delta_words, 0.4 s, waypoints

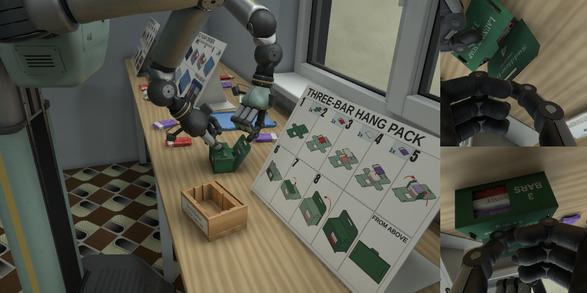R -1 450 960, 63 75 21, -15 -15 98, 0, tips 0 0 145, 23 11 108, 0 11 108, -23 11 108. L 86 428 972, -19 96 -19, 68 27 68, 0, tips 0 -2 144, 23 -11 108, 0 -12 108, -23 -11 109. Base. Camera 515, 0 43 90, 100 0 0

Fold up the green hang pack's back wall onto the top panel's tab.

R right 1 down 3 tipaway 0 open 1t500492504i500500500m500500500r500500500 L left 31 up 6 near 5 tipnear 9 tipleft 9t500498500i500500499m500500500r500500500 B500500500
